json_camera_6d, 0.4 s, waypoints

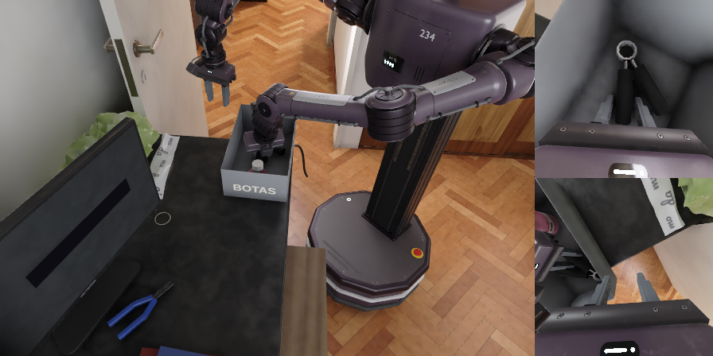R -150 -240 1121, -1 69 73, -87 -36 33, 47. L -20 -78 1161, -10 35 93, 97 -18 17, 37. Camera 813, 1 -69 -73
{"right": {"position": [-0.150, -0.240, 1.121], "rotation": [-0.484, 0.634, -0.603, -0.875, -0.356, 0.328], "gripper": 0.047}, "left": {"position": [-0.020, -0.078, 1.161], "rotation": [-0.233, -0.918, 0.321, 0.967, -0.185, 0.173], "gripper": 0.037}}

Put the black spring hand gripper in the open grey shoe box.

{"right": {"position": [-0.150, -0.240, 1.121], "rotation": [-0.484, 0.634, -0.603, -0.875, -0.357, 0.327], "gripper": 0.047}, "left": {"position": [-0.019, -0.135, 1.100], "rotation": [-0.233, -0.918, 0.321, 0.967, -0.185, 0.173], "gripper": 0.037}}
